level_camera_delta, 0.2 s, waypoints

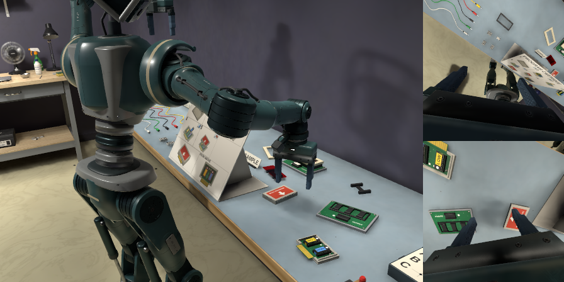R 212 490 953, -1 100 0, -86 -1 51, 78. L -200 103 1517, 0 100 0, 76 0 -66, 110. Base. Camera 585, -2 35 94, 100 5 0

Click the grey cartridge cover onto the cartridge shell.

R484515556500530501500 L500500500
